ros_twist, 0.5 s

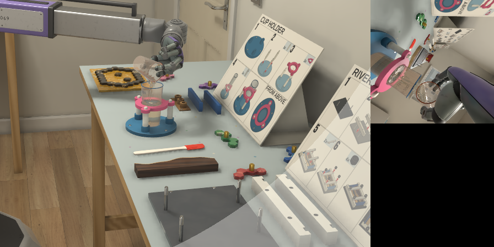R 718 -285 172, -68 -72 -17, 73 -69 0, 44, tips 15 15 122, 23 76 123, 6 73 123, -8 29 64, -17 31 56. Base. Camera 818 -1889 659, 0 93 -37, 100 2 4

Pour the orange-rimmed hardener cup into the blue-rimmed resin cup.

twist: {linear: {x: 0.002, y: 0.001, z: 0.000}, angular: {x: -0.03, y: 0.03, z: -0.01}}
gripper: {position: 0.029}
thumb: {thumb_x: 0.000, thumb_y: 0.000, thumb_z: 0.000}
index: {index_x: 0.000, index_y: 0.000, index_z: 0.000}
middle: {middle_x: 0.000, middle_y: 0.000, middle_z: 0.000}
ring: {ring_x: 0.000, ring_y: 0.000, ring_z: 0.000}
little: {little_x: 0.000, little_y: 0.000, little_z: 0.000}
cmd_vel: {linear: {x: 0.000, y: 0.000}, angular: {z: 0.000}}
